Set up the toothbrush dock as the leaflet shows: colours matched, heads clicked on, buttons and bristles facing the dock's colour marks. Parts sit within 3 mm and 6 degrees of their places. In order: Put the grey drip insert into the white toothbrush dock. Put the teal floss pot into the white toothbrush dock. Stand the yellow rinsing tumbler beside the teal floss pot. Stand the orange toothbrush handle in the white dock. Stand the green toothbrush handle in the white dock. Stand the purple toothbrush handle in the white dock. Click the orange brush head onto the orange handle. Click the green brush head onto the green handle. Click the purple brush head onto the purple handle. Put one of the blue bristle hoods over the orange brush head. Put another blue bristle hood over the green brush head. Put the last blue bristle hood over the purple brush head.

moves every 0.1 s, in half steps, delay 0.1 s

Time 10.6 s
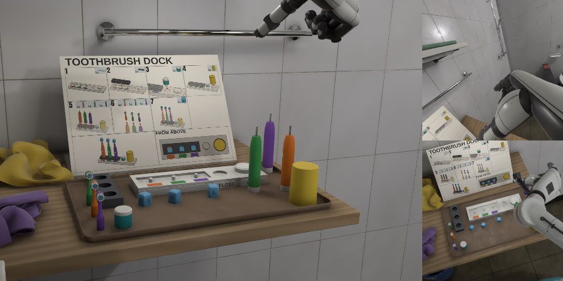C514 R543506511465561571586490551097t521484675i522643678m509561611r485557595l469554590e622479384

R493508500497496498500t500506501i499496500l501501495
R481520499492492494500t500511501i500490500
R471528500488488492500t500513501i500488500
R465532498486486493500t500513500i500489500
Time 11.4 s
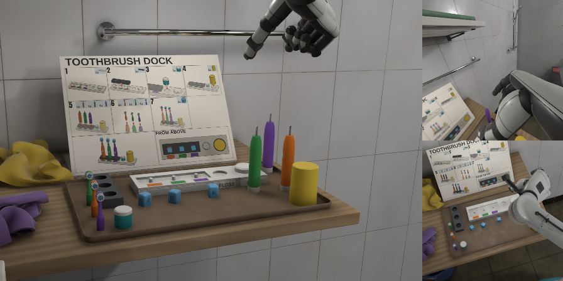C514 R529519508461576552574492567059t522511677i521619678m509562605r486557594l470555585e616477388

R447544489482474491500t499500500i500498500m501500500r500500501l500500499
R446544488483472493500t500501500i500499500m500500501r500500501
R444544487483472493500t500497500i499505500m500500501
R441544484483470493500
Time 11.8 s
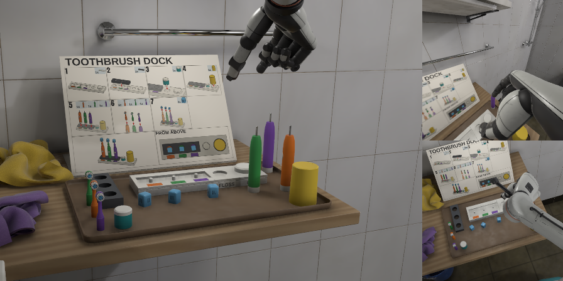C514 R517530505458584534559497581053t521515677i522616678m509562606r486557594l469555584e611475392

R437542482483468496500
R437542479483468496500
R434540480485466497500
R432538479487466498500
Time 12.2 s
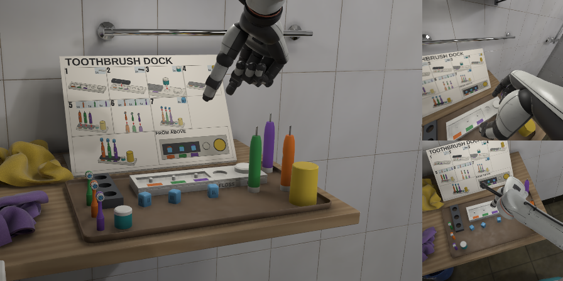C514 R504539500457589515541504591054t522515677i521618678m509562606r486557594l469555584e607474395

R431536478487466501500
R430534479489466502500
R428532481492464504500
R427528480493464507500
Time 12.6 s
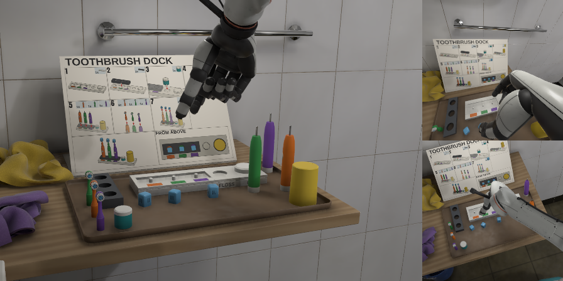C514 R486548493456590493513513598054t522515677i521618678m509562605r486557594l469555584e597473402

R429524484496466509500
R428524488498468511500
R431520492499470512500
R430518497503470514500
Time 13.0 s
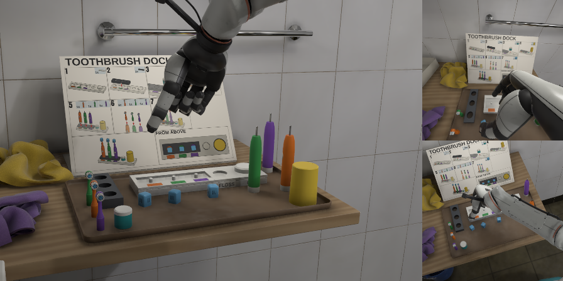C514 R470554489455587480488516598054t522515677i521618678m509562605r486557594l469555584e589473408

R432516501504474515500
R438514507507478514500
R443514513510480514500
R448512516510484514500
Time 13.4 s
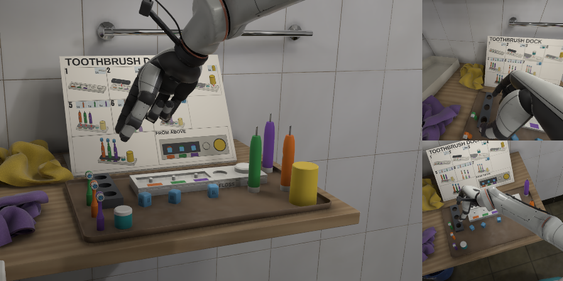C514 R455558490452584475468509594054t522515677i521618678m509562605r486557594l469555584e581475415

R456512519510488514500
R464510522511492512500
R476508518509496508500
hold
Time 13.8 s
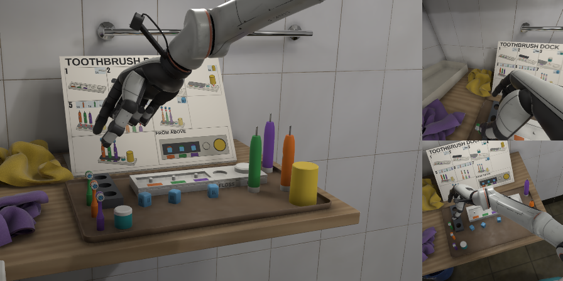C514 R447561494448582477461501592054t522515677i521618678m509562605r486557594l469555584e575477419

hold
hold
hold
hold
hold
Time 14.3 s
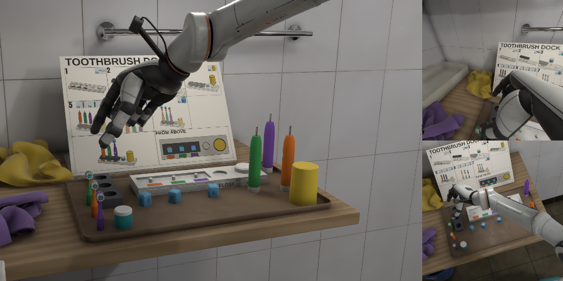C514 R446561494447582478461500592054t522515677i521618678m509562605r486557594l469555584e575477419

R504496498
hold
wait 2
R503502499
R503516499e499518502
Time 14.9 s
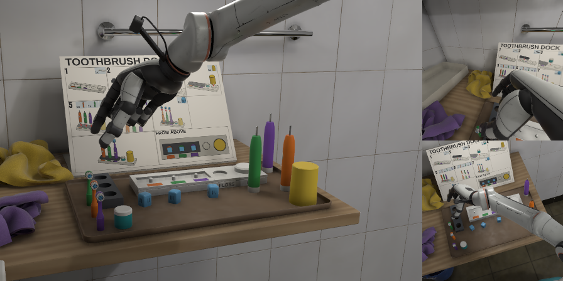C514 R447560494447582478461500592054t522515677i521618678m509562605r486557594l469555584e575477419

R503534499e499536502
R503546499e499544502
R503546499e499544502
R503542499e499542502
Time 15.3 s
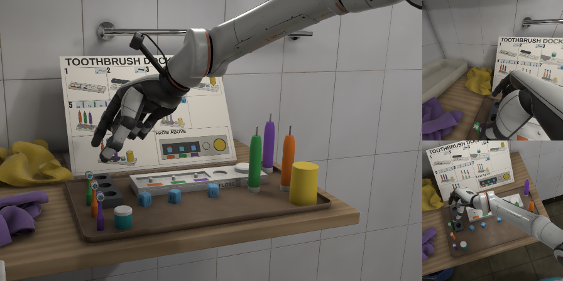C514 R447570494447582478461500592054t522515677i521618678m509562605r486557594l469555584e575486419

R501530498e501540498
Re503526499
R503498499
hold
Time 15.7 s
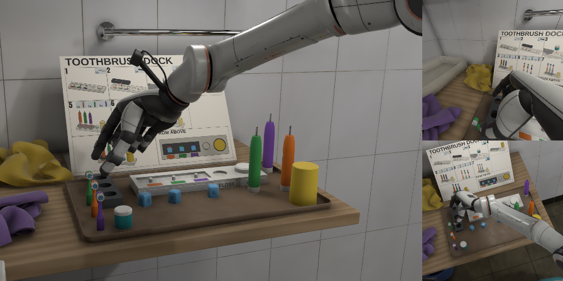C514 R446574494447582478461500592054t522515677i521618678m509562605r486557594l469555584e575491419

hold
hold
R506518506
R508536513
R507546514
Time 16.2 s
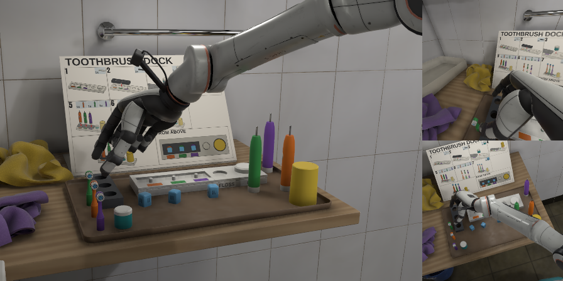C514 R447577495447582478461500592054t522515677i521618678m509562605r486557594l469555584e574492420

R505544511500500500500
R505534503
R504526501
R503512499
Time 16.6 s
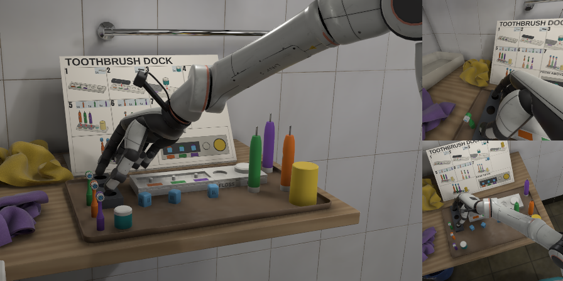C514 R448586496448582477461500592054t522515677i521618678m509562605r486557594l469555584e572493423

hold
R503496499
hold
Rt500504500i500498500
Rt500506500i500495500
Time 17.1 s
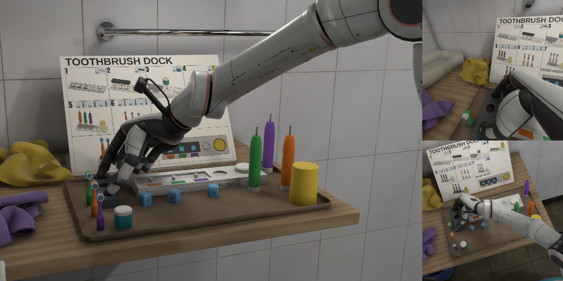C514 R448587497447582478461500592054t522515677i521618678m509562605r486557594l469555584e572493423

hold
Rt500505500i500495500
Ri500499500
Rt500501500i501498500
Rt500505499i501493499m500500497r500500498l501500498
Rt500510499i501488499m500499495r500500496l501501496
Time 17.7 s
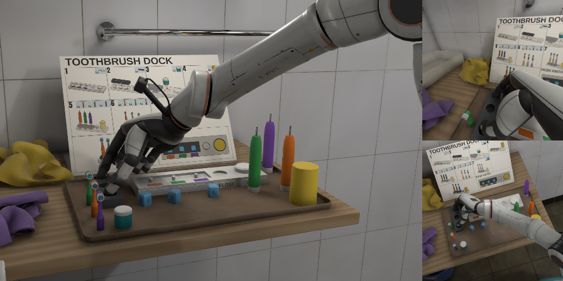C514 R448587497447582478461500592046t522521677i522613678m509562605r486557594l470555584e572493423

R503496499t501512499i501487499r500500496
R504480498500506500500t500510499i500490499m500500495r500500496l501501496
R508466498498512499500t499506500i500494500m500500495r500500496l501501497
R512466501500516500500t499505500i500496500r500500496l500501497
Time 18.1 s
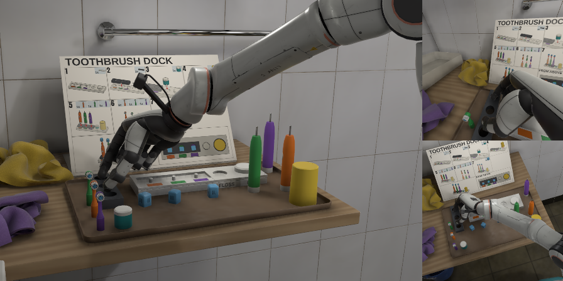C514 R448584497447582479464500593030t522530676i522602677m509561599r486557589l470556579e573492422

R518474502500518500500t500505500i500495500m500501496r500501496l500501497
R518480502500518500500t500499500i499500500m500501509r500500507l500498507
R513488502500512500500t500502501i499498501
Rt500502501i500498501m500500509
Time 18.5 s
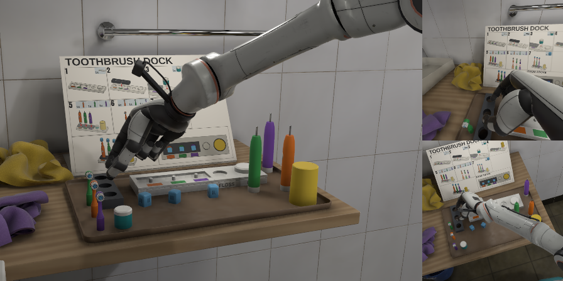C514 R451579498444582486476500597027t522533676i522600678m509562600r486557590l470556581e576491418

Ri500496500
R503498499t500505500i500493500
Rt500505500
Rt500505500i500494500
